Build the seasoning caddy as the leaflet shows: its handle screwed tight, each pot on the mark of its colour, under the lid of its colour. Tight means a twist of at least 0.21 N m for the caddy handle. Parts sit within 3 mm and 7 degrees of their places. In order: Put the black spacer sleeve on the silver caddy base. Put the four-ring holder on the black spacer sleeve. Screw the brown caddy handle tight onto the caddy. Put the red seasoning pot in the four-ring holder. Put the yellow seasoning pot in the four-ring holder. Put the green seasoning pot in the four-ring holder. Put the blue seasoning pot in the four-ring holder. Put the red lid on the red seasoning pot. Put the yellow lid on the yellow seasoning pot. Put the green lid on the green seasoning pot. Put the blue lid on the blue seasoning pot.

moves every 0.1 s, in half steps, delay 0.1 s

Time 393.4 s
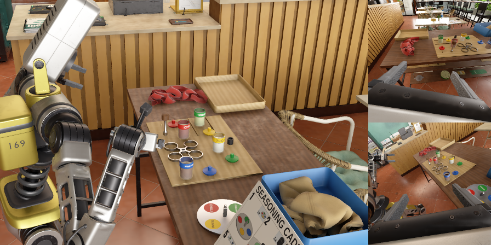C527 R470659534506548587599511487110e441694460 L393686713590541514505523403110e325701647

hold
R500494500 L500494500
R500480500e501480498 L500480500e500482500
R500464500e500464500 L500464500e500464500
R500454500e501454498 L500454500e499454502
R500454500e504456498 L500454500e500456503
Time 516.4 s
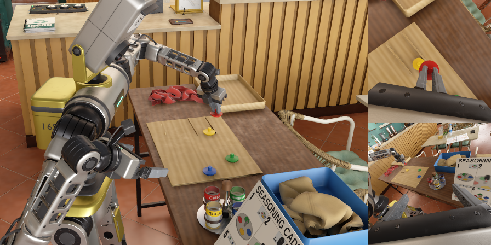C527 R479646485555548568573512433110e412681442 L538704670527591532577500436013e459638682

L526498380500526500500
L525498379500526500500
Re501500498 L523500378500524500500e578488470
L523500378498524499500e582486461
L525498379498524499500e583490454
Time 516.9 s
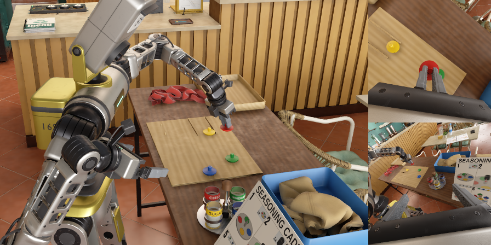C527 R479646484555548568573511433110e412681442 L545703637534590526560500420013e479636675

L523500378499524502500e584492446
L524500376500524500500e581492440
L522500377498526499500e576496430
L512500379498526499500
L500498385500524500500
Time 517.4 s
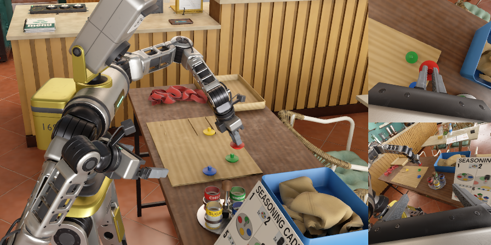C527 R479646484555548568573511433110e412681441 L550704604539591517540500408013e500634658

L475500390500524500500
L453502396500524500500
L436502401498524499500
L425502405497524500500e532500434
L421504406499526502500
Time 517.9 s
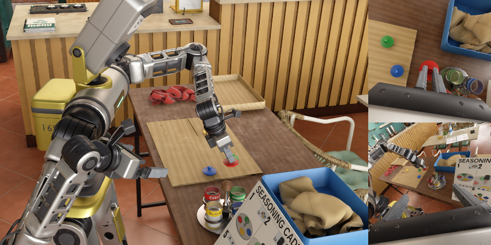C527 R479646484555548568573511433110e412681441 L537704575542590507518499402013e512635641

L423504408500524500500
L432508418500520500500
L446510434500516500500
L464510459500512500500
L482508481
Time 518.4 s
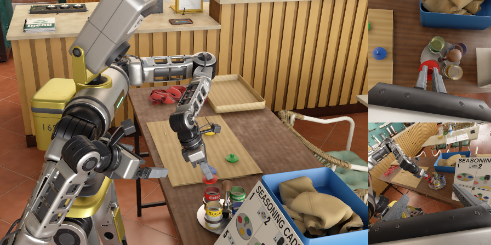C527 R479646484555548568573512433110e412681441 L521706556543590500501500400013e518637622

L495504493
L500502497
hold
hold
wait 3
L509502502
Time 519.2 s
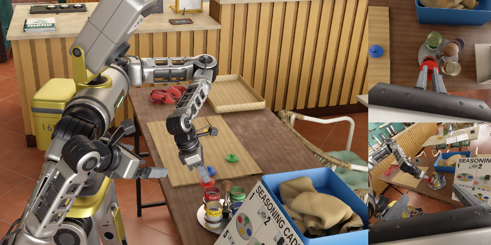C527 R479646484555548568573512433110e412681441 L520707555543590500500500400013e518638621

L517506501500500503500
L523514500
L521520499
L513524500
L504524501
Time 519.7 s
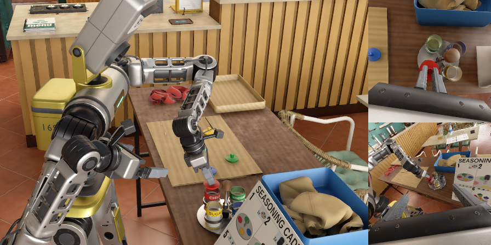C527 R479646484555548568573512433110e412681441 L525710555541591500500500400013e518640622

L501518498
L498512499
L498508499
L500506500
hold
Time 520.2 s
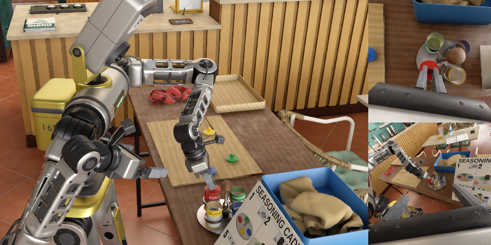C527 R479646484555548568573512433110e412681441 L525714555542591500500500400013e518642622

hold
hold
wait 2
L500500500500500500514
L500500500500500500512
hold
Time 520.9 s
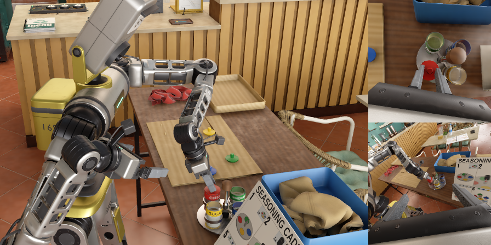C527 R479646484555548568573512433110e412681441 L525714555542591500500500400025e518642622

hold
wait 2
L502490501
L503478505
L512462520500498500500
L526452538500496500505
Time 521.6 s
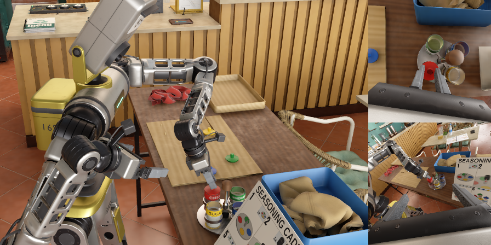C527 R479646484555548568573512433110e412681441 L526710557541591500501500400025e517639624

L544448563500492500500
L555450582500490500500
L560452594500488500500e461462591
L558456600500488500500
L551466607500488500500
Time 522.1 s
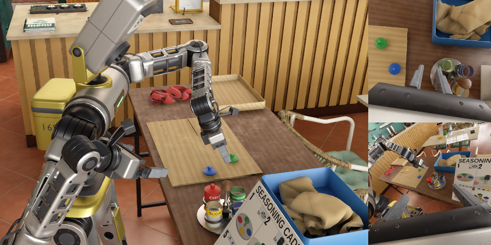C527 R479646484555548568573512433110e412681441 L540696579541591504510500401030e508630647

L538476612500488500500
L525486620502486501500
L513494625502486501504
L507498626501488498500
L504500626501488498500e416510564
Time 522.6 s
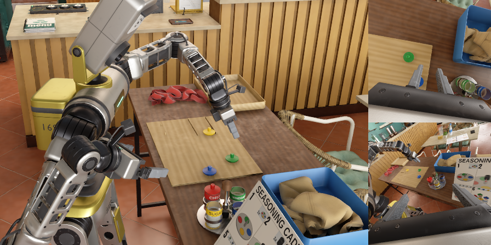C527 R479646484555548568573512433110e412681441 L546692612541591509522500402034e488632669

L506500627500488500500
L506502627500488500500
L505502629500488500500
L504502626501488498500
L498508621501486498500
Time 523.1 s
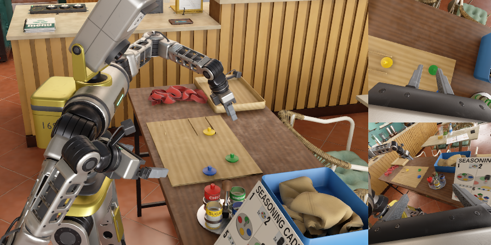C527 R479646485555548568573512433110e412681442 L548693647540591513532499405034e466635680

L490520615502486501500
L476540601502488501500e447520512
L461560587501488498500e444520509
L449576577501488498500e444514506
L444582568500488500500e452508503
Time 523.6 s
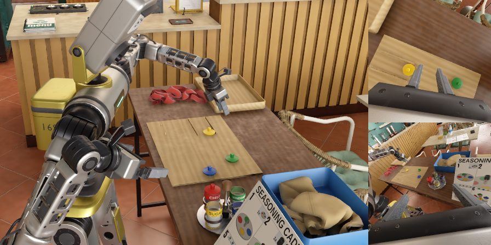C527 R479646484555548568573511433110e412681441 L540706673538591518543500410034e451639683

L450580557500488500500e462510500
L460568547500490500500
L474548530
L485528516500498500500
L493512505
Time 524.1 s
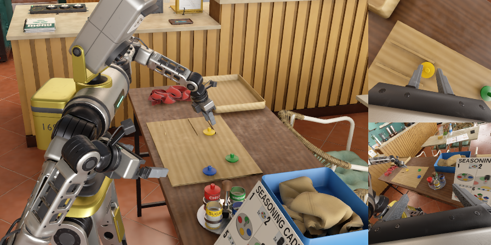C527 R479646484555548568573511433110e412681441 L530721684537591520549500413034e446641683

hold
hold
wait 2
L500510500
L498520499
L498532499503498500500
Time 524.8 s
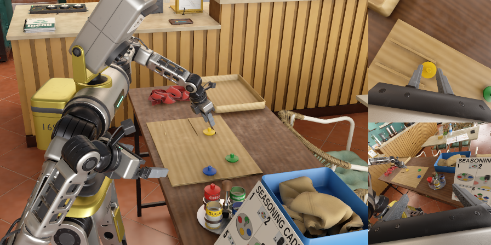C527 R479646484555548568573512433110e412681441 L530723684537591521549500413034e446641683

L500538500
L500530500500500500500
L500516500
L500506500
L498502499
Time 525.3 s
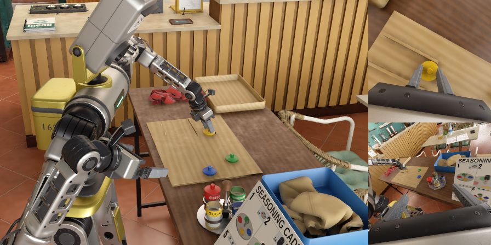C527 R479646484555548568573512433110e412681441 L530730684537591521550500413034e450641683

hold
L500500500500500500466
hold
hold
hold
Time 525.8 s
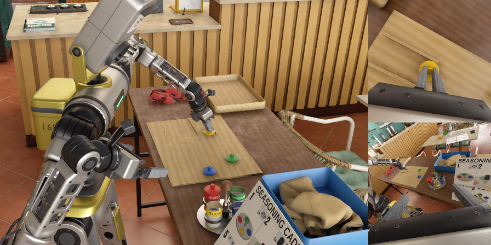C527 R479646484555548568573512433110e412681441 L530730684537591521550500413013e450641683

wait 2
L500492500
L502478497
L510454487500504500500
L518434474500508500500
L531422458500514500500
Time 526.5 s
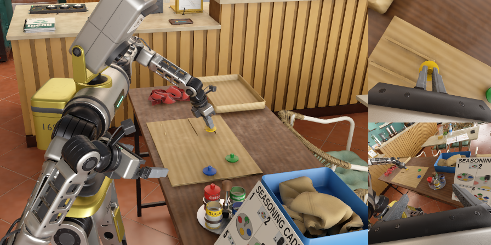C527 R479646484555548568573512433110e412681441 L532721681537591520548500412013e447640683

L542416444500518500500
L548412436500520500500
L549414432500520500500
L543420427500520500500
L536432419500522500500
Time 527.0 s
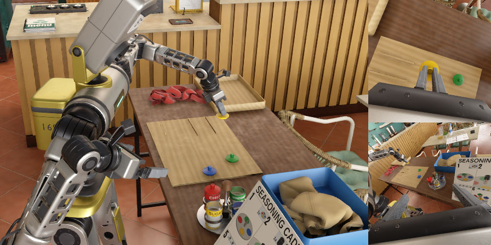C527 R479646484555548568573512433110e412681441 L543698664540590513531500405013e455639683

L524454406500522500500
L511474393499522502500
L501488386500522500500
L495496381498520499500e556488481
L492500379498520499500e563484476
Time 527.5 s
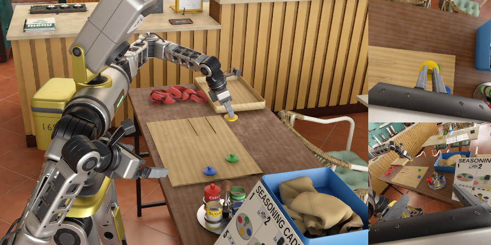C527 R479646484555548568573512433110e412681441 L546691635542590505511500401013e469636679

L493500377500522500500e571480469
L493500377500522500500e578486460
L493500377499522502500e580486451
L490502377499522502500e579488445
L492500379500522500500
